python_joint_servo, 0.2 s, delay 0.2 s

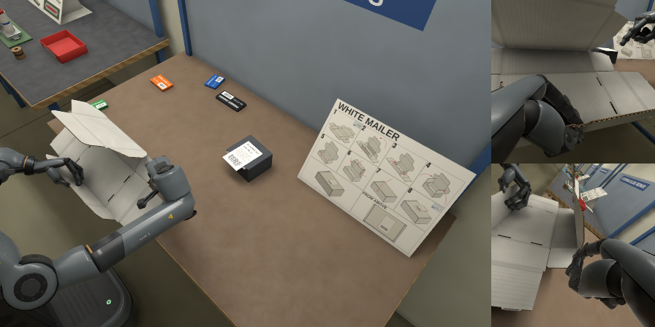R joints 7 43 -6 79 -87 75 90, 502 -262 977, 12 19 -97, 18 96 21, 0, tips 35 77 94, 30 110 121, 6 40 65, -13 38 59. L joints -39 17 -41 112 3 -7 36, 312 3 878, 18 -70 -69, -98 -4 -21, 0, tips 17 -36 122, 24 -48 123, 6 -55 123, -14 -59 119. Torso joints 816. Base. Camera 284 -877 1811, 42 46 -78, 74 -68 0
right.servo_j([0.123, 0.756, -0.110, 1.385, -1.515, 1.310, 1.562])
right.gripper.move(0.000)
right.move_thumb(0.035, 0.077, 0.094)
right.move_index(0.030, 0.110, 0.121)
right.move_middle(0.006, 0.040, 0.065)
right.move_ring(-0.013, 0.038, 0.059)
left.servo_j([-0.680, 0.305, -0.712, 1.959, 0.051, -0.118, 0.635])
left.gripper.move(0.000)
left.move_thumb(0.017, -0.036, 0.122)
left.move_index(0.024, -0.048, 0.123)
left.move_middle(0.006, -0.055, 0.123)
left.move_ring(-0.014, -0.059, 0.119)
torso.move(0.816)
base.move(0.000, 0.000, 0.000)

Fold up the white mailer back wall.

right.servo_j([0.175, 0.713, -0.107, 1.251, -1.408, 1.381, 1.719])
right.move_thumb(0.036, 0.077, 0.095)
right.move_index(0.029, 0.110, 0.121)
left.servo_j([-0.677, 0.303, -0.710, 1.956, 0.051, -0.129, 0.636])
left.move_thumb(0.024, -0.065, 0.109)
left.move_index(0.023, -0.031, 0.113)
left.move_middle(0.006, -0.043, 0.116)
left.move_ring(-0.014, -0.058, 0.118)
base.move(0.000, 0.000, 0.001)
